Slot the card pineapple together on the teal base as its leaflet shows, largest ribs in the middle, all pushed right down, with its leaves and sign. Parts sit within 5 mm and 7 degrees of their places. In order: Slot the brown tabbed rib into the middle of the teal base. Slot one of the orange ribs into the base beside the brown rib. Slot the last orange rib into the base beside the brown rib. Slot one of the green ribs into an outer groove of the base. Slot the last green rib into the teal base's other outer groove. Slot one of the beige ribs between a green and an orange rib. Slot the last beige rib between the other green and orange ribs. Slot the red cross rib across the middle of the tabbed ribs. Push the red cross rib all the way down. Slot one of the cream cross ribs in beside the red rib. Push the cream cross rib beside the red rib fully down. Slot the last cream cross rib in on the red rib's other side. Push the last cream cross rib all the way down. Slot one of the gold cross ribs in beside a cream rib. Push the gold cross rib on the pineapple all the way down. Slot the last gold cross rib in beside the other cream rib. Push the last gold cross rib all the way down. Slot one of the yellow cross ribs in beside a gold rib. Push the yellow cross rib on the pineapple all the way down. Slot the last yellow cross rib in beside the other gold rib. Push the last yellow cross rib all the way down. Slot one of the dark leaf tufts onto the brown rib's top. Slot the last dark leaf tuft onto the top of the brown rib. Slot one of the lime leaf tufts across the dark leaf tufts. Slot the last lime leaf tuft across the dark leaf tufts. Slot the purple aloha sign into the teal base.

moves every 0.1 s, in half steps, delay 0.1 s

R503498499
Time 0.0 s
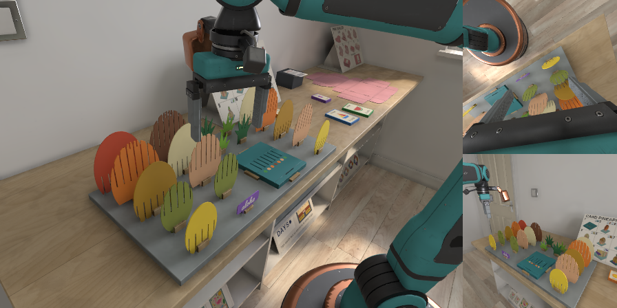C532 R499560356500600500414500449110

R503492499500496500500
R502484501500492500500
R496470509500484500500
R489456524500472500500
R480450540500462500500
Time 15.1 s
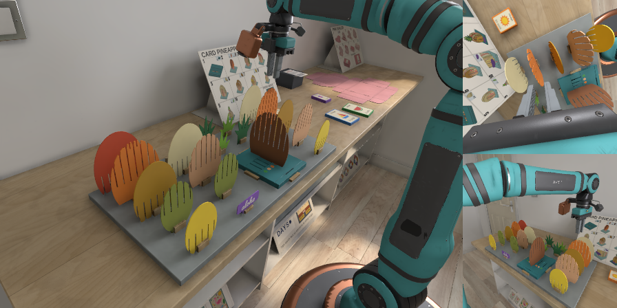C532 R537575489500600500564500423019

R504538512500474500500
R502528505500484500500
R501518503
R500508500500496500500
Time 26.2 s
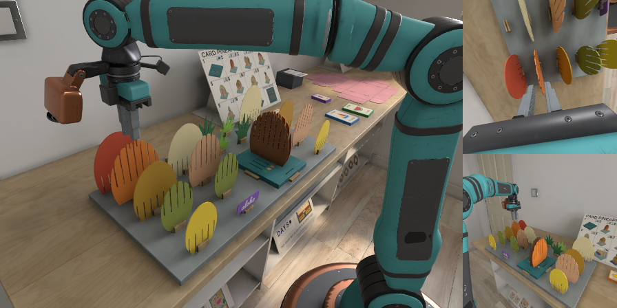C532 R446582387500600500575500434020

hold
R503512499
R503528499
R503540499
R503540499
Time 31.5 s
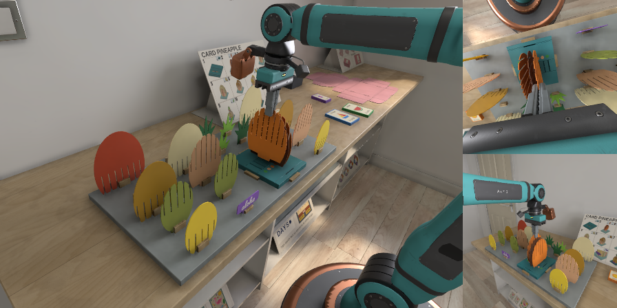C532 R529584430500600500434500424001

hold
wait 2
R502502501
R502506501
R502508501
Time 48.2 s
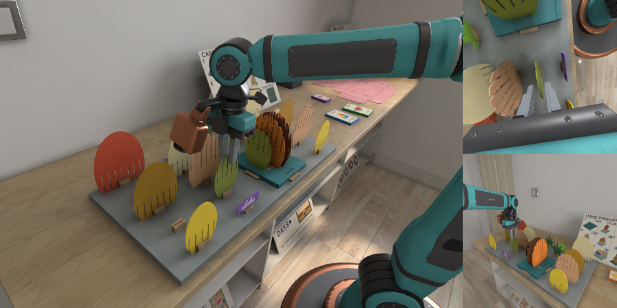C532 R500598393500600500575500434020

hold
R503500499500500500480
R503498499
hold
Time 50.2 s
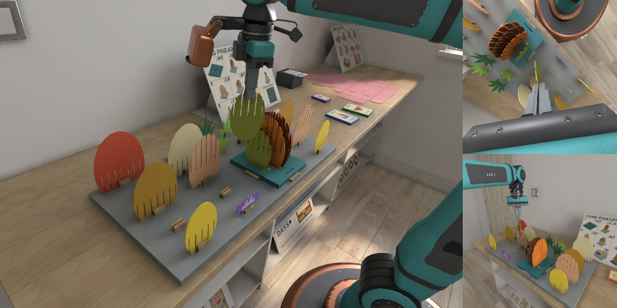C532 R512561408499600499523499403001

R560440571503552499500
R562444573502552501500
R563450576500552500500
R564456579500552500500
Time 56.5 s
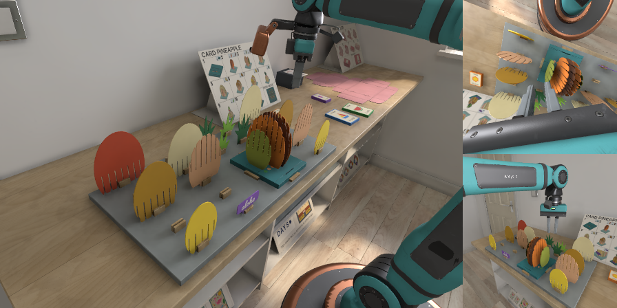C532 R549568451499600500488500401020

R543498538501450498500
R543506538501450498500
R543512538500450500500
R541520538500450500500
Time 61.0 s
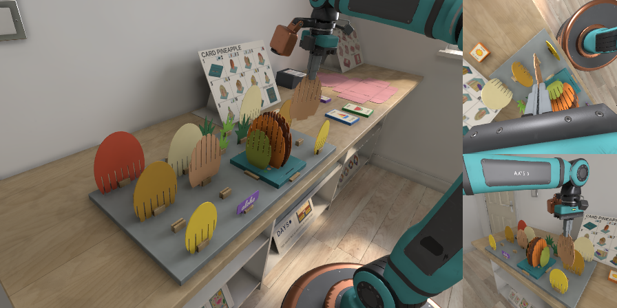C532 R561564463500600500535500406001

R472432468500550500500
R470432467502550501500
R467436464500550500500
R465438463500550500500
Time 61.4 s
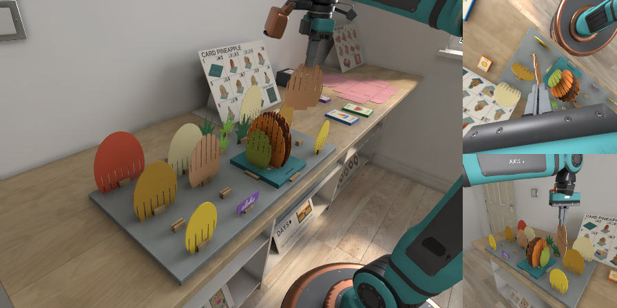C532 R557555459500600500512500401001

R464442460500550500500
R460444459499550502500
R459448456499550502500
R456452453499550502500
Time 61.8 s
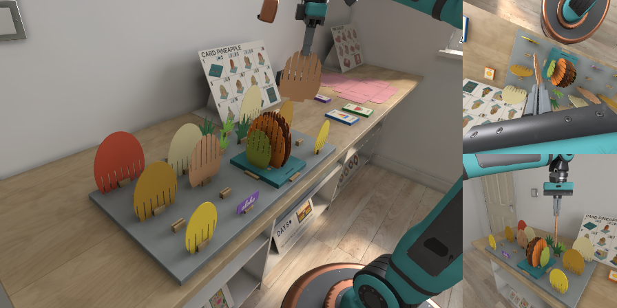C532 R551546453500600500484500401001

R453460450500550500500
R452470447500550500500
R451490449500550500500
R456512453500550500500
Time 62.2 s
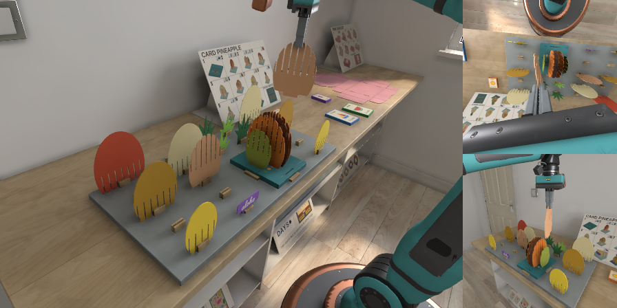C532 R543540445500600500455500411001

R467542464500546500500
R479570477499538502500
R491598486499526502500
R496620494
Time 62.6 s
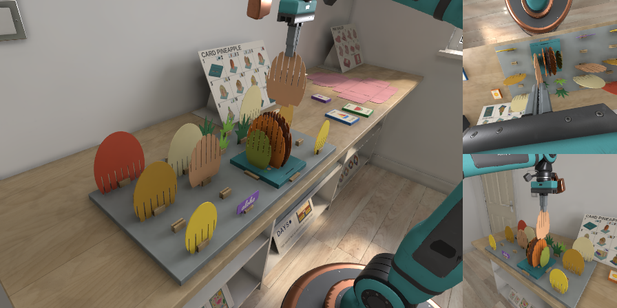C532 R538547441500600500437500422001

R500634496
R501638498
R501630496
R503616497
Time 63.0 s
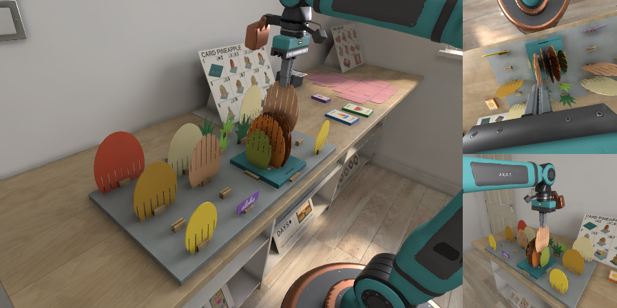C532 R538568440500600500434500425001

R503594499
R503572499
R501548498
R501530498
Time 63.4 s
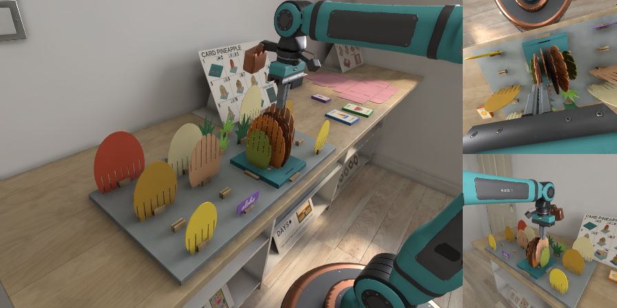C532 R538583440500600500434500425001

hold
R501506498
hold
hold
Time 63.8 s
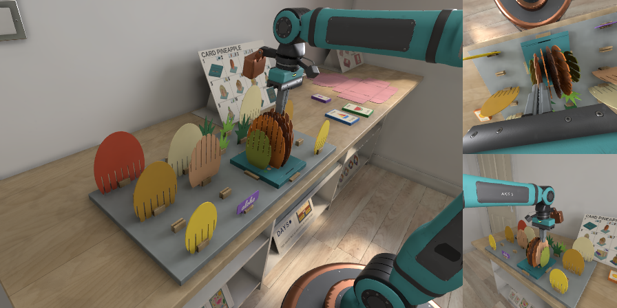C532 R538586440500600500434500425001

hold
R503500499
R502504501
R502506501
R500506500
R501508498
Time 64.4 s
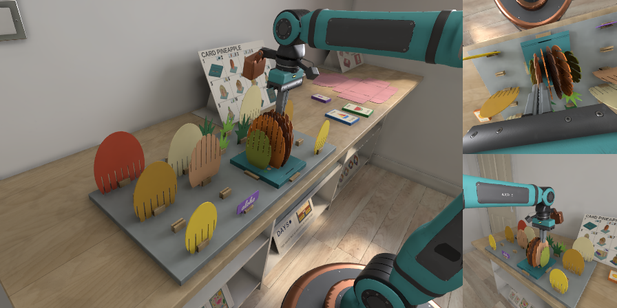C532 R538587440500600500434500425001

R501510498
R503510499
R503512499
R503512499
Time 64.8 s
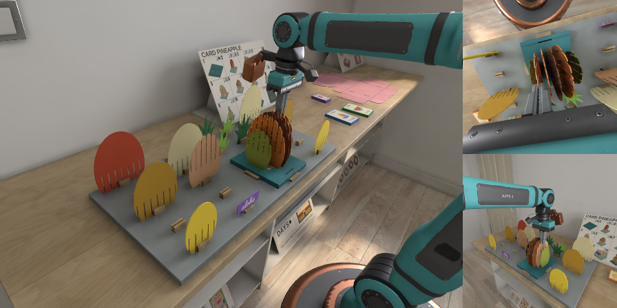C532 R538588440499600500434499425001

R501510498
R501508498
hold
hold
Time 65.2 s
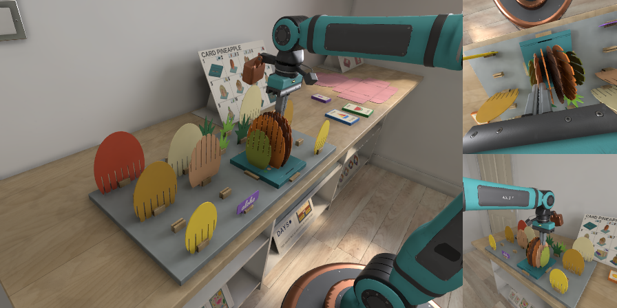C532 R538590440499600500434500425001

hold
R501500498500500500510
R501500498500500500507
hold
hold
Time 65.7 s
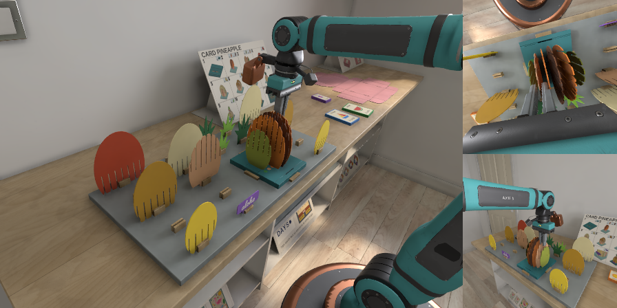C532 R538591440500600500434499425006

R503486499
R503464499
R501442498500498500500
R499428497500492500500
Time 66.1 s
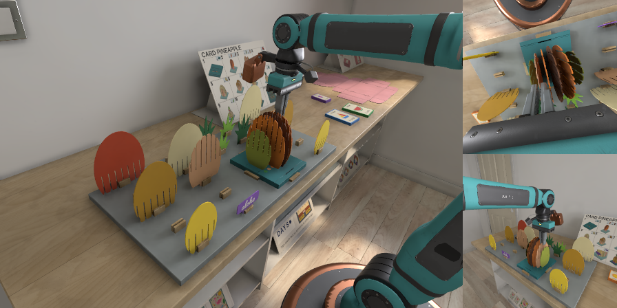C532 R538588440500600500434499425006

R494424493500482500500
R484424487500468500500
R471430476500460500500
R457440468500454500500
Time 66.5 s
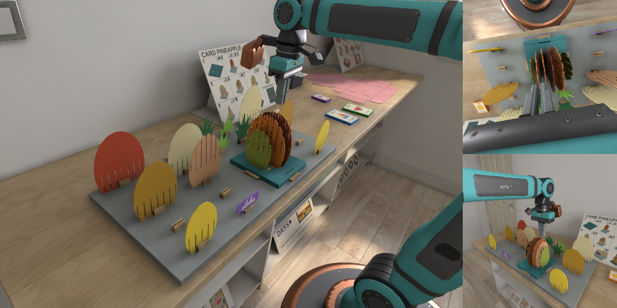C532 R536576439500600500443500418006

R449452461500452500514
R442462456500452500500
R438470455500452500500
R437478452500452500500
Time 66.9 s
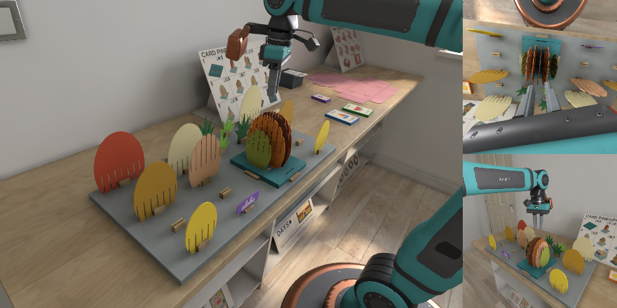C532 R528569434500600500466500406020

R435484451500452500500
R435488451499450502500
R435494451499450502500
R433498450499452502500
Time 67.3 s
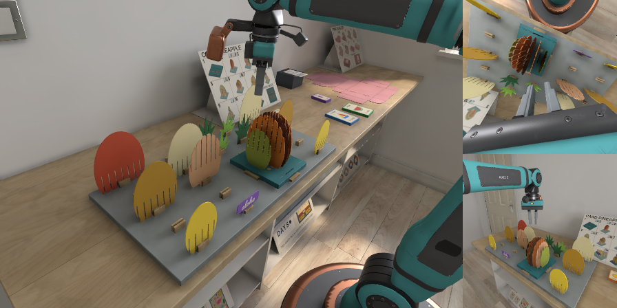C532 R518567427500600501492501400020

R433502450500452500500
R433506450500452500500
R435510451498452499500
R437514452497452501500
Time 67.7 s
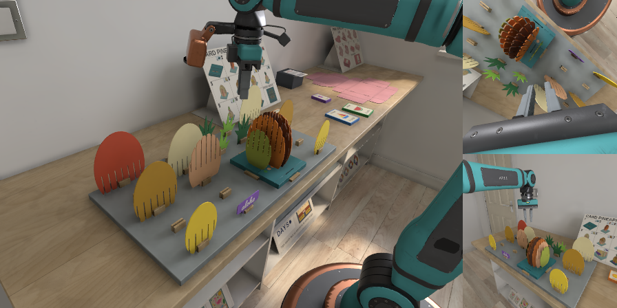C532 R507567419500600501519501402020

R437520452497452501500
R436526454499452502500
R440530455499452502500
R444536457499452502500
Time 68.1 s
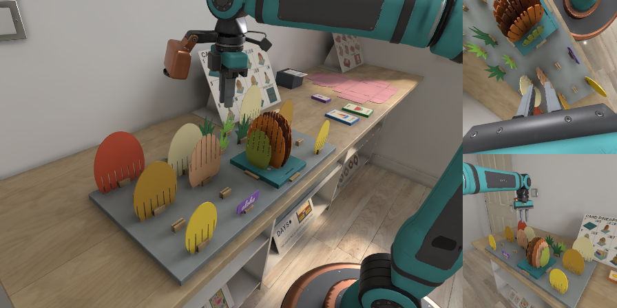C532 R496571412500600500544500410020

R451544461500452500500
R458552469500454500500
R471552476500460500500
R482546485499466502500
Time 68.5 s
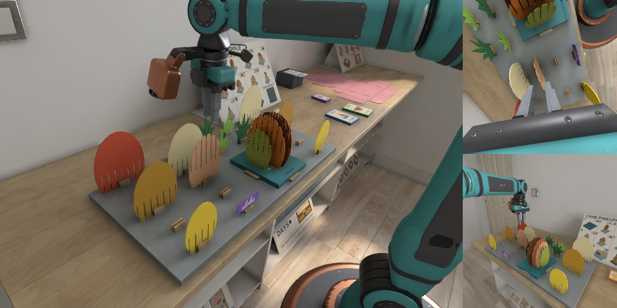C532 R488578406500600500565500424020

R491536490499476502500
R498524495
R501516498500492500500
hold
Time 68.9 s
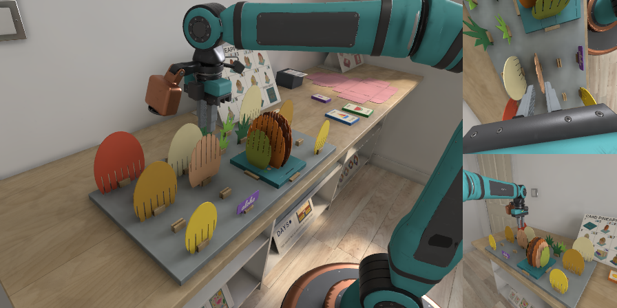C532 R486584405500600500575500433020

hold
hold
hold
R503510499
R503522499
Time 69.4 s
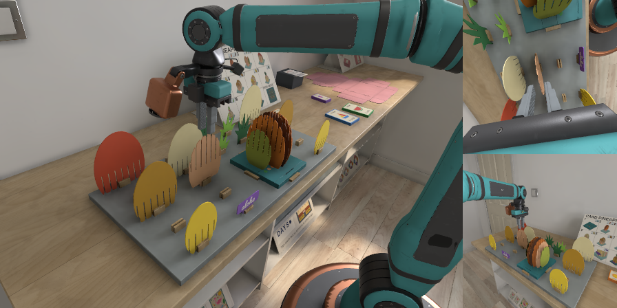C532 R486585405500600500575500434020

R503532499
R503532499
R503526499
R503516499
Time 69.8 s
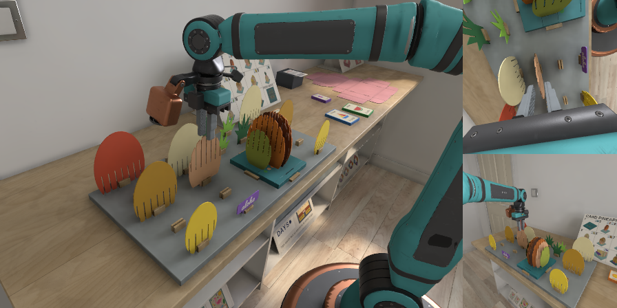C532 R486590405500600500575500434020

hold
hold
hold
R503498499500500500480
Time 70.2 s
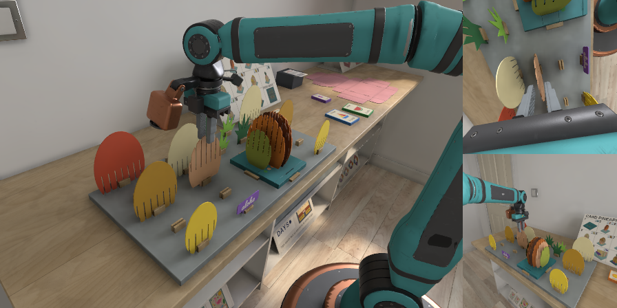C532 R486592405500600500575500434020

hold
hold
hold
R503494499
R503474499
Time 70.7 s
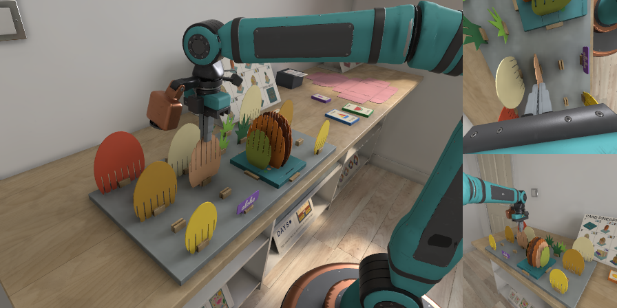C532 R486592405500600500575500434001

R504450500500502500500
R504434501499510502500
R506428502499522502500
R509424504500534500500
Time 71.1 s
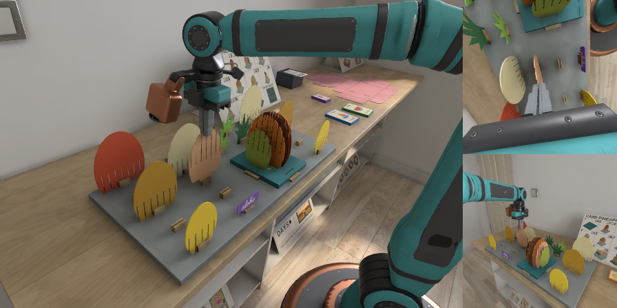C532 R486586405500600500574500433001

R515420506500542500500
R520420510500546500500
R525420512500548500500
R531422514500550500500
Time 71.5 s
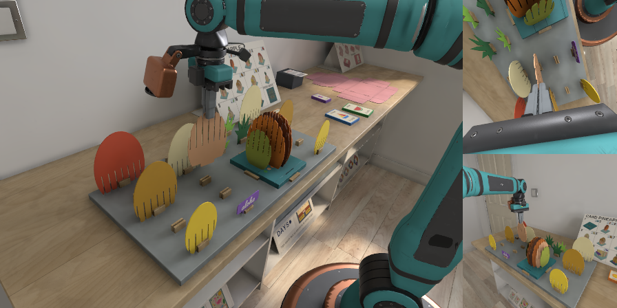C532 R488575406500600500560500420001

R536424518500550500500
R541424520500550500500
R545428522500550500500
R547430523500550500500
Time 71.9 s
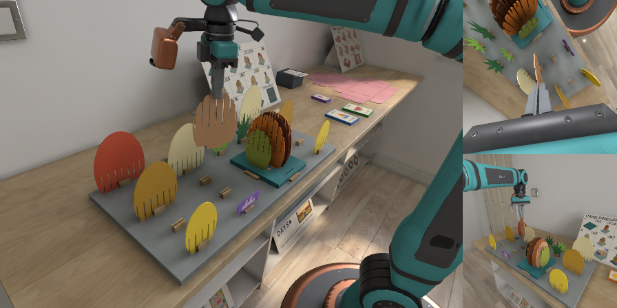C532 R493561409500600500532500405001

R550434526500550500500
R552436527501550498500
R555440530501550498500
R557442529501550498500
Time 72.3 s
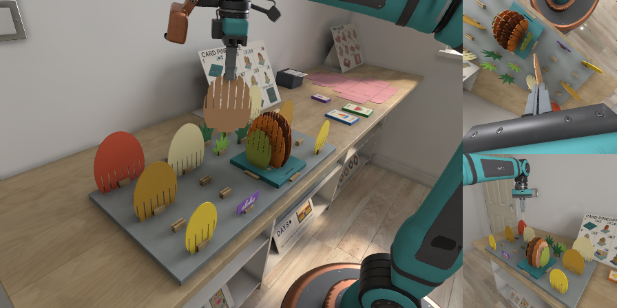C532 R500552413500600500509500400001

R561446530500550500500
R562450533500550500500
R566454534500552500500
R568464535501550498500
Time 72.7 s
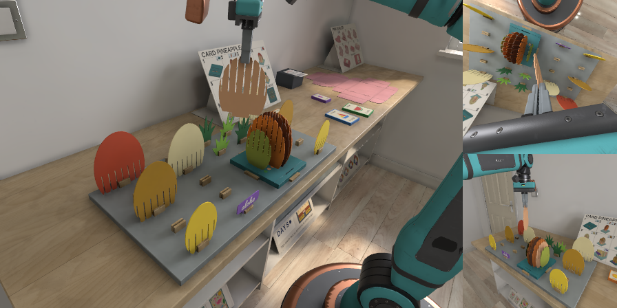C532 R509544417500600499481499402001

R570472536501550498500
R570490536503550499500
R566512534502550501500
R550544526502546501500
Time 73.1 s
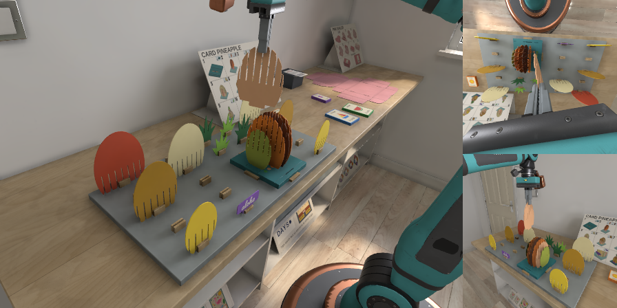C532 R521540424500600499452499412001

R532572517500540500500
R517600507501526498500
R510620502
R504634500
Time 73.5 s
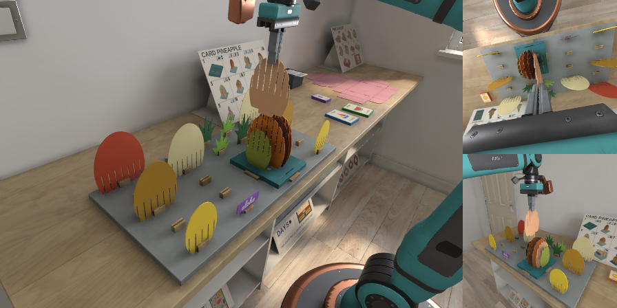C532 R526551427500600499435500424001

R503638499
R501630498
R501616496
R503594497
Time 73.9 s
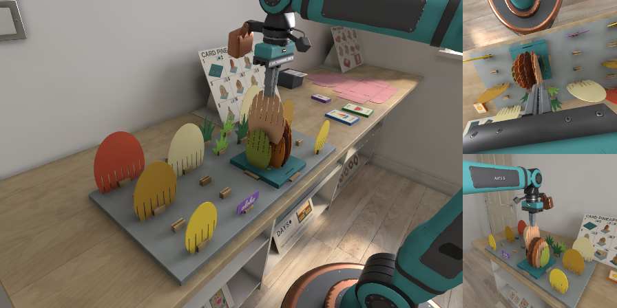C532 R526570427501600500434500425001

R503572499
R503548499
R501530498
hold
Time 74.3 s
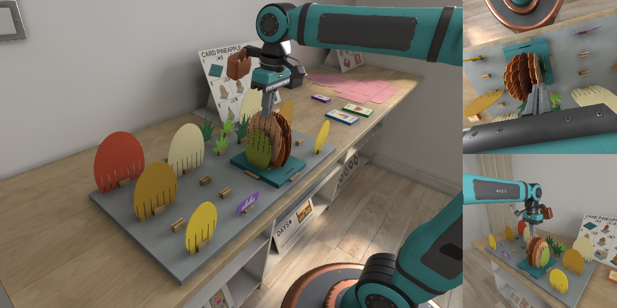C532 R526584427500600500434500425001

R501506498
hold
hold
hold
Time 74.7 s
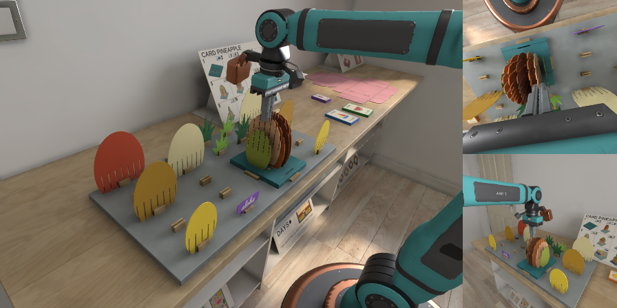C532 R526586427500600500434500425001

R501500498
R500504500
R500506500
R500508500
R501508498
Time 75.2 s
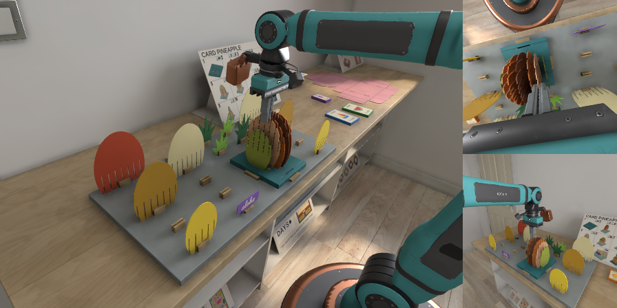C532 R526587427500600500434500425001

R501508498
R501510498
R503512499
R503512499
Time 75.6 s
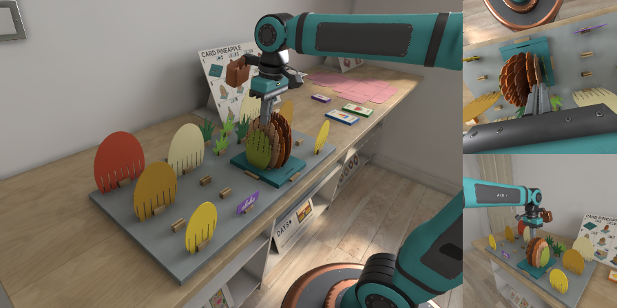C532 R526588427500600500434500425001

R503510499
R501508498
hold
hold
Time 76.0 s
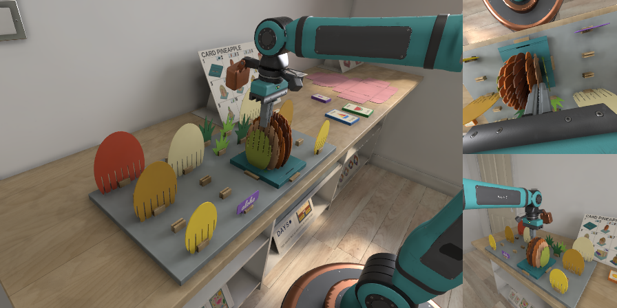C532 R526590427500600500434500425001

hold
R503500499500500500510
R503500499500500500507
hold
hold
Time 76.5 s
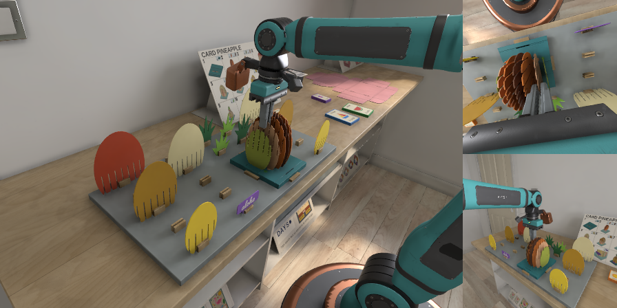C532 R526591427500600500434500425006

R501486498
R501464498
R499440497500498500500
R497422497500492500500
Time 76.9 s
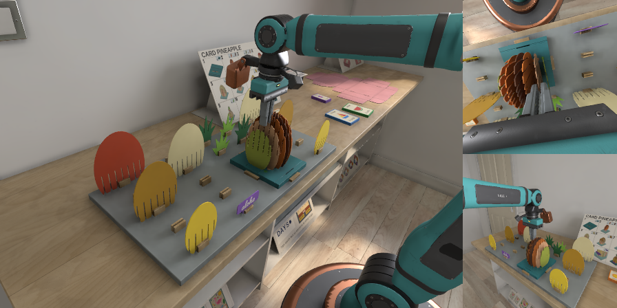C532 R526588427500600500434500425006

R481416493500482500500
R456418485500470500500
R431428479500460500500
R412440472500454500500
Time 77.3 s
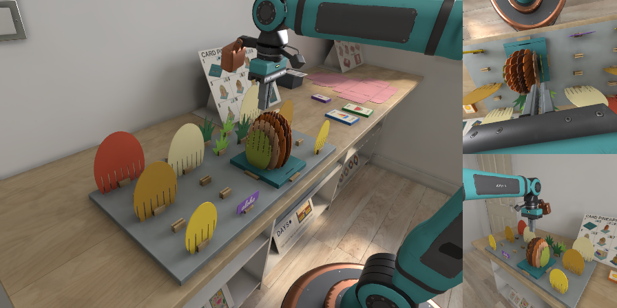C532 R520574425500600500445500416006

R401454468499452502514
R395464466499450502500
R392474464499450502500
R389480465499452502500
